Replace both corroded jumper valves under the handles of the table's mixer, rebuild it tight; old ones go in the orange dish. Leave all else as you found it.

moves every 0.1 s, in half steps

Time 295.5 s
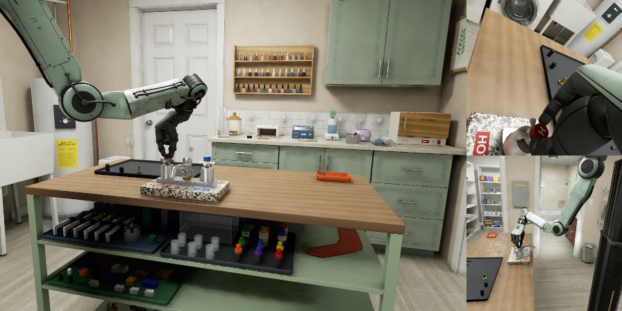C510 R442548517500600500424500565009t519536649i520577650m508552589r486548580e399504451

Rt501503499i501497499
Rt501508498i501493498m500501498r500500498
Rt501513496i502489496m500500496r500500496
R500500500500502500500t501514496
R500500500500518500500i502488497m500500496r500500496
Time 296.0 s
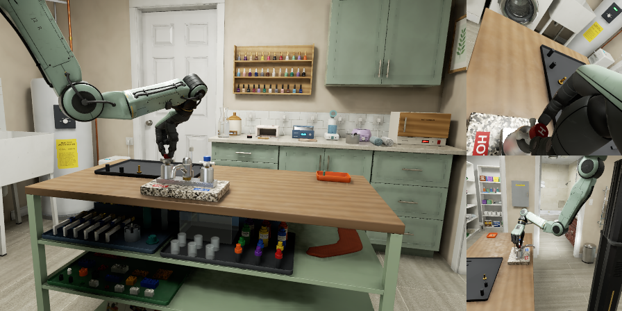C510 R442548517500600500425500566008t519537648i521576650m508552586r486549576e399504451

R500500500500540500500m500500496r500500497
R499500498500560500500m500500496r500500497
R499500498500574500500m500500496r500501497
R500500500500582500500
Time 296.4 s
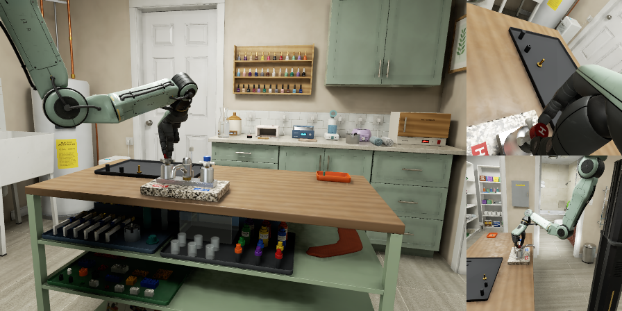C510 R442548517500600500458500591007t519538648i521576650m508552581r486549572e390508444

R498500501500582500500m500500496r500501497
R498500501500578497500
R500500500500576497500t503512497m500501497r500501497
R500500500500572500500
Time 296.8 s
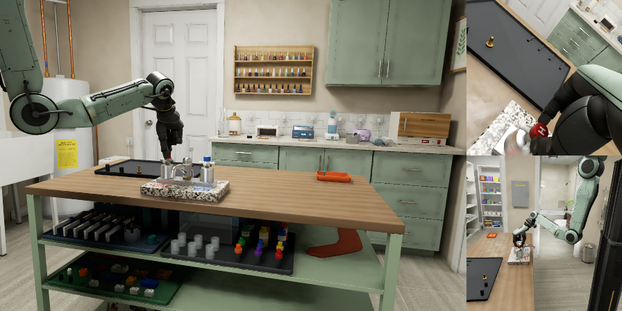C510 R442548517500600500517500599008t519537648i521576650m509553577r486550569e376512436

R500500500500566500500
R500500500499562498500m500501499r500501499
R500500500499562498500
R498500501500562500500
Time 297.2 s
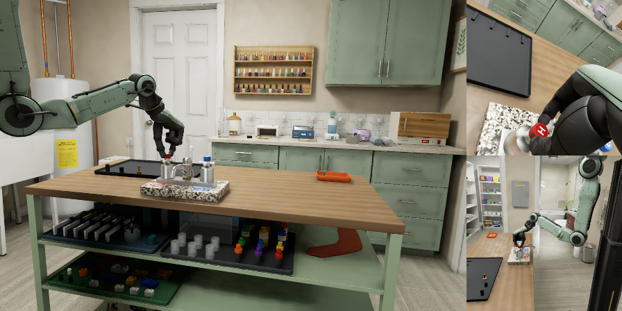C510 R442548517500600500562501579009t520537648i521576650m508554575r486551567e369513431

R498500501500560500500
R500500500500560500500
R500500500500562500500
R498502501499564498500
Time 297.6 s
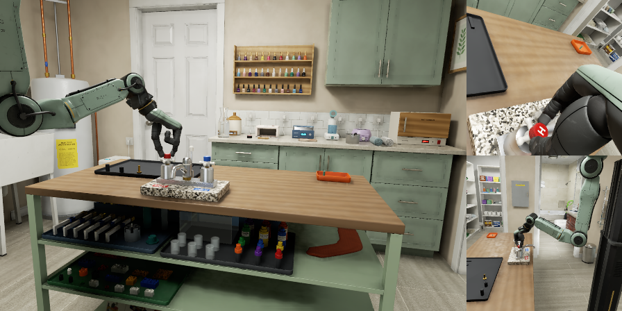C510 R442548517500600500588500548009t520537648i521575650m508554575r486551567e368513432

R498502501497566500500
R500500500498570501500
R500502500498576501500
R500502500498582501500
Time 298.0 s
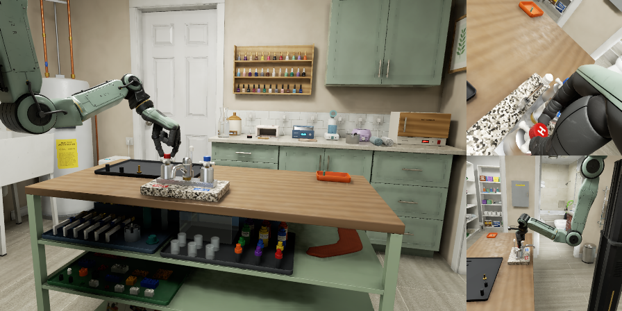C510 R442548517500600500600500491009t520537648i521575650m508554575r486551567e372512441

R500502500498584501500
R500500500498566501500
R500500500498534501500
hold
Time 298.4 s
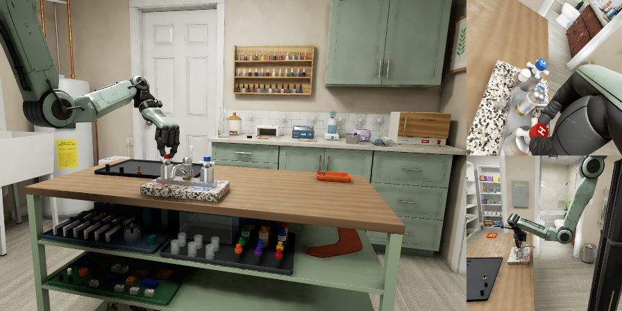C510 R442548517501600500585499448009t520537648i521575650m508554575r486551567e377509453

hold
R500502500501496502500t502510497i501491497
R500502500501490502500t500504499i500496499
R500500500500476500500t499500500i500501500
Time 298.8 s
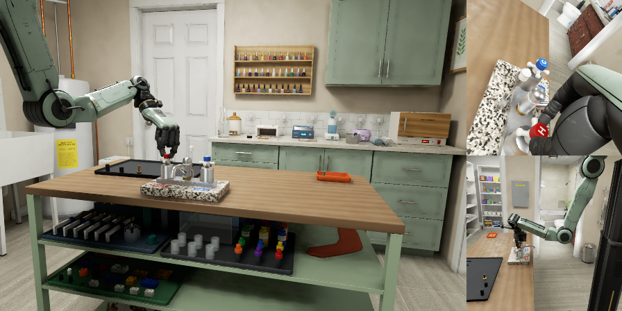C510 R441548517500600500586500449009t520537648i521576650m508554575r486551567e377509452

R500500500500460500500t499499500
R500500500500440500500
R500500500500426500500t500499500i500501500
R500500497502422499500t500497500i500502500
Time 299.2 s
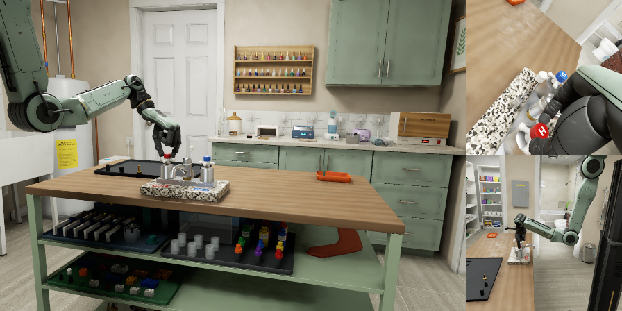C510 R442548517500600499599500489012t519535649i521578650m508554575r486551567e373512442

R499500498502424499500t500495500i500504500
R500498500502430499500t500496500i500503500m500500501r500500501
R500498500502434499500t500498500i499502500m500499506r500498506
R500500500503436500500i499500500m500499507r500497508
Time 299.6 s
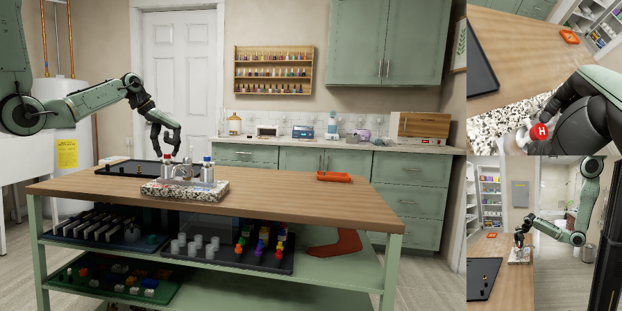C510 R441548517500600499591500542017t519531649i521581650m508554577r486551569e369513432

R502500499503438500500m500500507r500497508
R503498500502440499500m500500504r500499506
R500500500502440499500r500500504
R500500500500440500500m499500503
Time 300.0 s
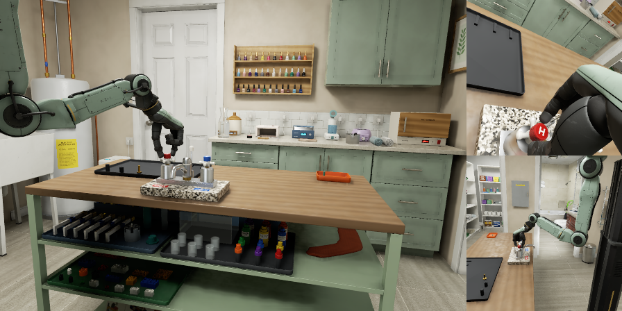C510 R441548517500600500562500578017t519531649i520581650m509553584r486548578e368513431

R502500499500440500500
R502500499501438502500m500500503r500500501
R500500500501434502500m500500503
R501498502500430500500
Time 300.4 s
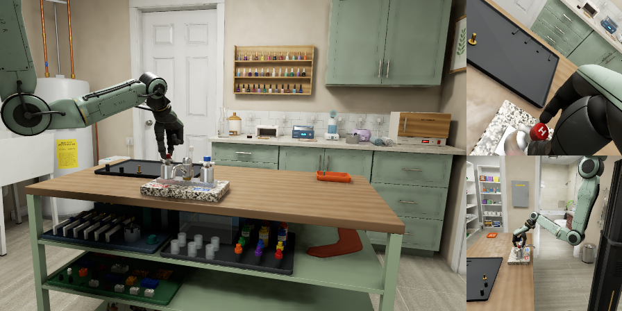C510 R441548517500600500525500597017t519531649i520581650m508553587r486548579e375512435

R501500502500424500500m500500502
R502500499498420501500
R502500499498418501500
R500500500498418501500
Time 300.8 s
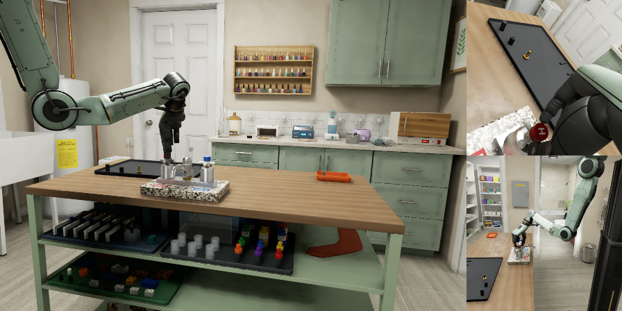C510 R442548517501600501461500592017t519531649i520581650m508553589r486548580e389509443

R500500500498418501500
R500500500498434501500
R500498500498466501500
hold
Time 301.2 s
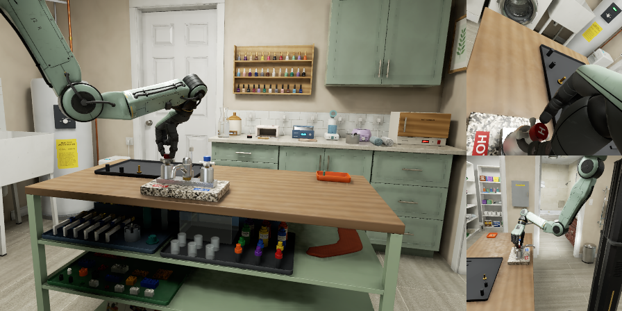C510 R442548517500600501424500565017t519531649i520581650m508553589r486548580e399504451

hold
hold
Rt500503500i500496500
Rt500505500i500494500
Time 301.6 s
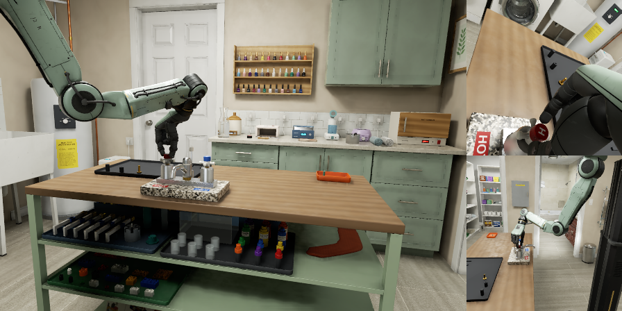C510 R442548517500600500424500565017t519531649i520581650m508553589r486548580e399504452

Rt500505500i500494500
Rt500504500i501494500
R500500500t500504500i500499499
Rt500503499i501494498
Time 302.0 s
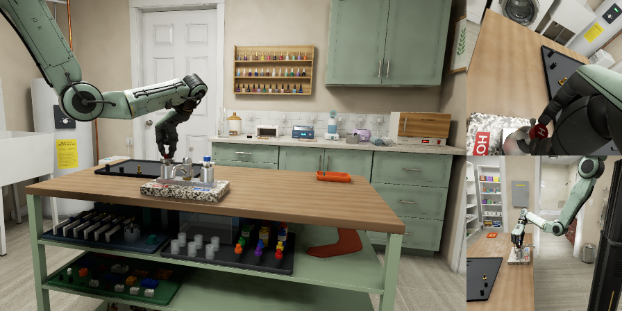C510 R441548517500600500424500565010t519535649i521577651m508553589r486548580e399504452

Rt501511497i502486496m500499497r500500497
Rt502518494i504478493m500499496r500500496
R500500500500508500500t502520493i504477492
R500500500500526500500t502521493m500500496r500500497
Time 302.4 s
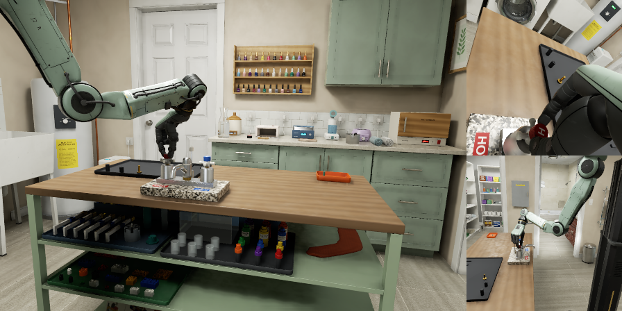C510 R442548517500600500427500569007t520537648i521575650m508552586r486548576e399504451

R499500498500546500500m500500496r500500497
R499500498500562500500m500500496r500500497
R500500500500568500500m500500496r500501497
R500500500500570500500t505520494m500500496r500501497
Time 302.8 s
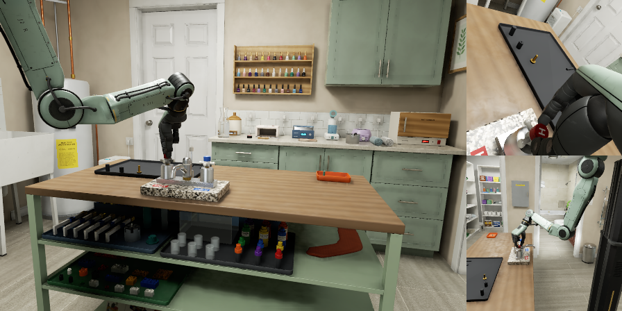C510 R441548517499600500466500594007t518537648i521574650m508552580r486549572e390509444

R502500499499572498500
R499500498500572497500m500501497r500501497
R499500498502570499500
R499500498500568500500
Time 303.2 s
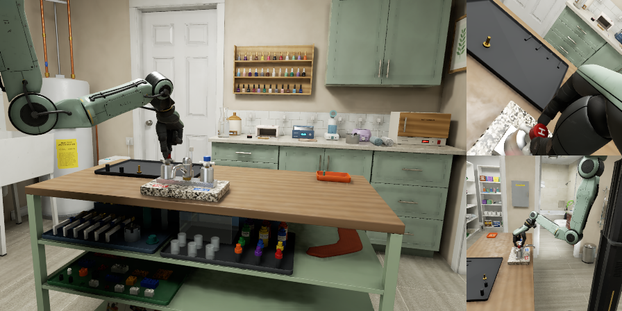C510 R442548517499600500512500599008t518537648i521574650m508553577r486550569e377512436

R499500498499566498500m500501499r500502498
R499500498499560498500
R499500498500552500500
R499500498500550500500
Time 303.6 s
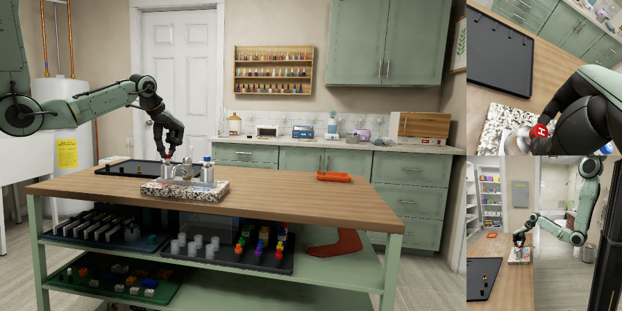C510 R442548517499600500559500581008t519537648i521574650m508554576r486552567e370513431

R499500498499550498500
R499500498499550498500
R499500498499550498500
R499500498500550500500t505521494i503479493
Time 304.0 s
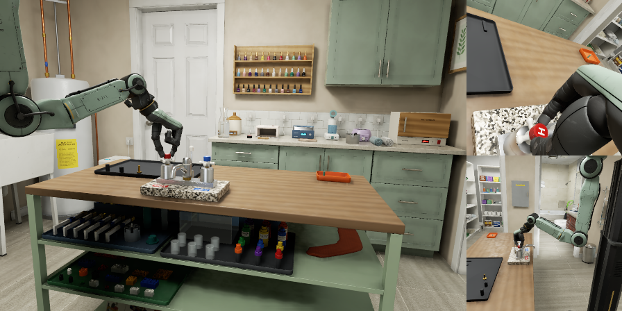C510 R442548517500600500585500553008t518537648i522574650m508554576r486552567e368513430

R499500498498552501500
R499500498498552501500
R500500500500546500500
R499500498500532500500
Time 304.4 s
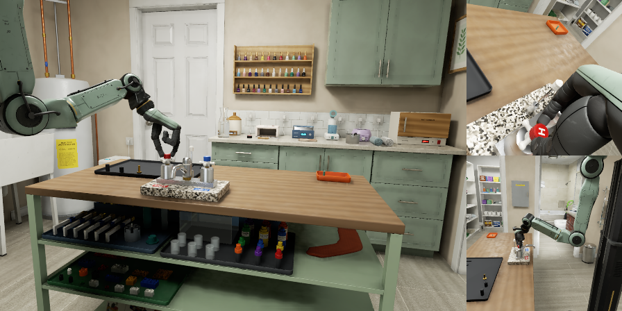C510 R442548517500600501598500520008t517537648i522574650m508554576r486552567e369513434

R499500498497522500500t508521493
R499500498498518501500
R499500498498516501500
R499500498498516501500
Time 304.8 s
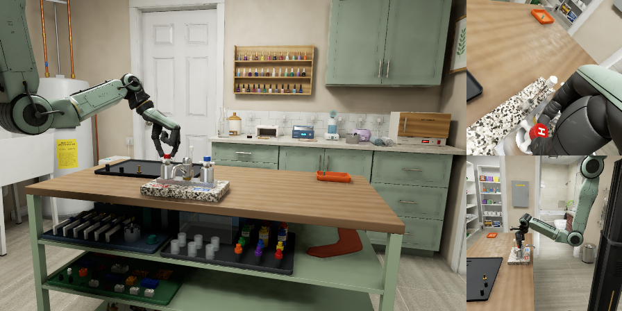C510 R442548517500600500600500507008t518537648i522575650m508554576r486552567e371512437

R499500498500518500500
R500500500500518500500
R500500500500518500500
R499500498498518501500
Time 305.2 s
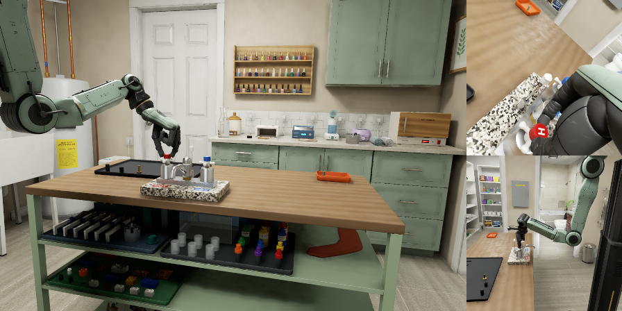C510 R442548517500600500600500494008t517537648i522574650m508554576r486552567e372512440

R499500498498516501500
R500500500500516500500
R498500501500522500500t509521493
R497500500500536500500
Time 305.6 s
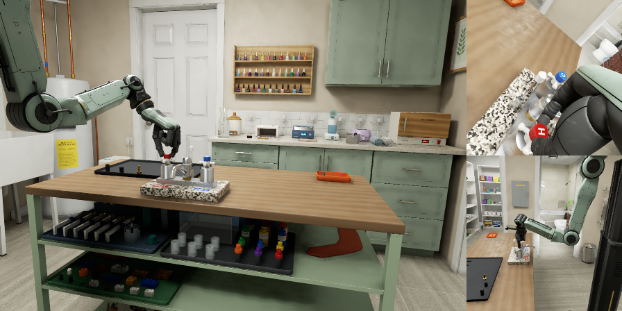C510 R442548517501600500598499479008t517537648i522574650m508554576r486552567e373511443

R499500498498542501500t511521493
R500500500498534501500
R500500503500524500500
R501500504501518502500
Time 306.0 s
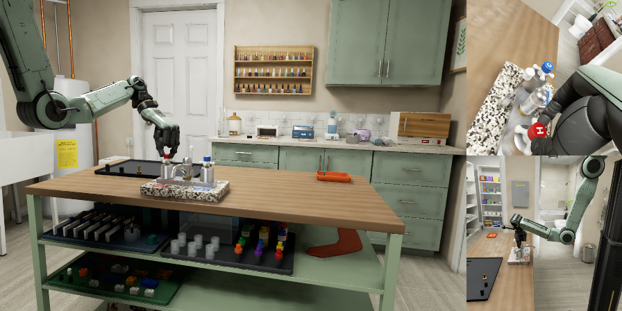C510 R441548516501600500591499459008t518537648i522574650m508554576r486552567e376510449

R501500504501516502500
R501500504500518500500
R501500504500516500500
Rt512521493i502480493
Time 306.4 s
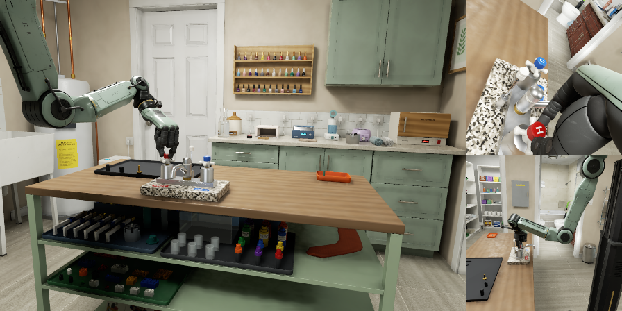C510 R441548516500600500585500447007t517538648i521574650m508554576r486552567e377509452

hold
R503500508500502500500
hold
hold
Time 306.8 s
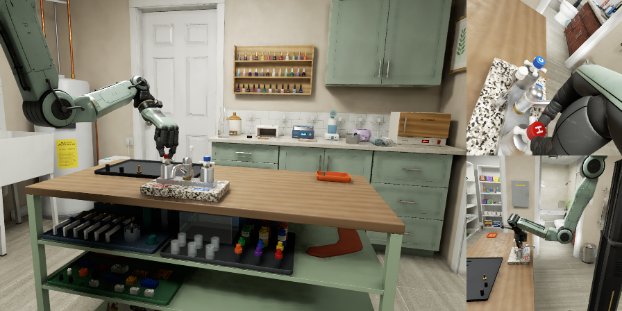C510 R441548516500600499584500446007t518538648i521574650m508554576r486552567e377509453

R501502502500500500500
hold
hold
hold
R504500509t507515496i502485496
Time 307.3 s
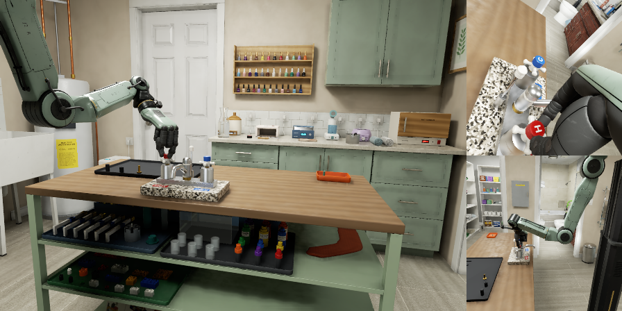C510 R441548515500600499584499446007t520538648i521574650m508554576r486552567e377509453

R505498511t503505499i501495499
R507500510503500500500t500499500i500500499
R506500508i500500499
R503500508502502499500t501500500
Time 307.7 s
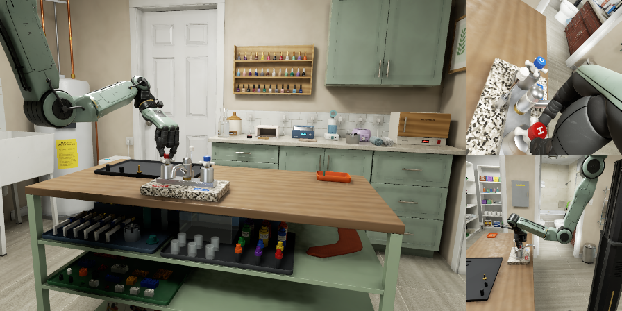C510 R441548516500600500584500446011t519536648i521576650m508554576r486552567e378509453

R501500504500502500500t501500500i500499500
R501498502t502498500i500502500
R500496500t501493500i499506500m500499503r500498504
R500488500500498500500t501490500i499509500m500498505r500497507
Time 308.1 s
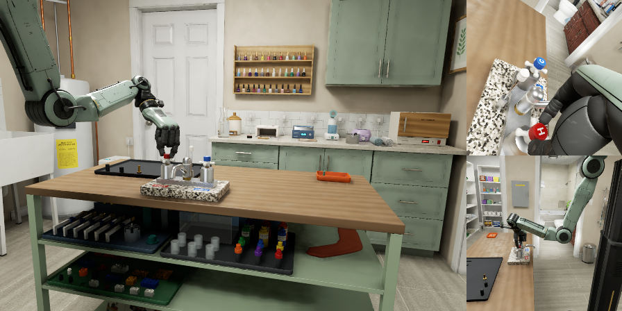C510 R441547517500600500584500445017t520531648i520581650m508553578r486551569e378509454

R500478500500496500500t500494500i499506500m500499509r500497508
R504462499500494500500t500498500r500499507
R513448498500492500500m500500503r500500505
R539444492m500500503r500500504
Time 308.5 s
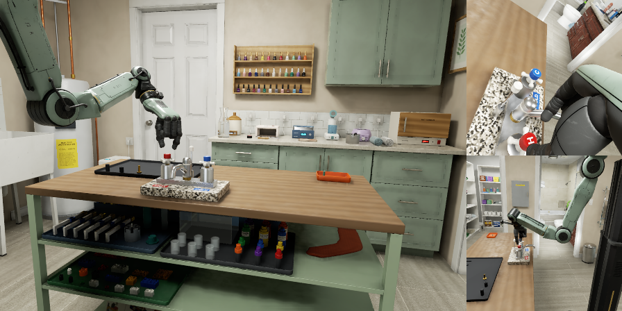C510 R444538516500600500586500450023t520527648i520585650m508552585r486549578e379508455

R567452485500502500500
R586468479500514500500
R591482480500522500500m499500503
R585494482499526498500
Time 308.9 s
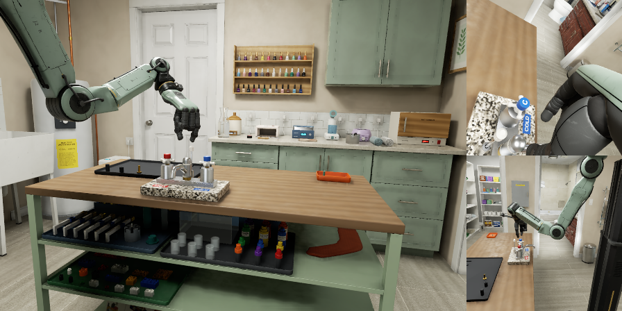C510 R462532512499600500580501440022t520527648i520585650m508552588r486549580e387505460

R578504482499530498500
R569514483499532498500
R560520485499532498500
R542528490500524497500
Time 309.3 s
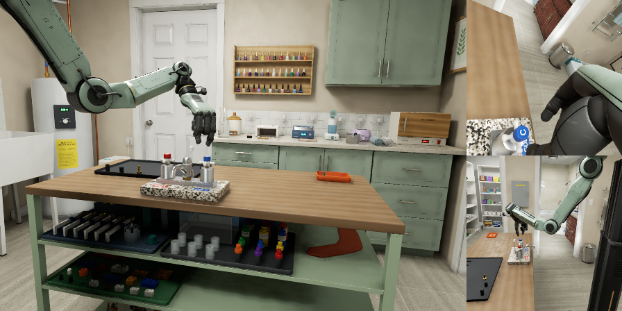C510 R475535509499600499566500425022t520527648i520585650m508552589r486549580e398499466

R525532494502514499500
R510522498
hold
hold
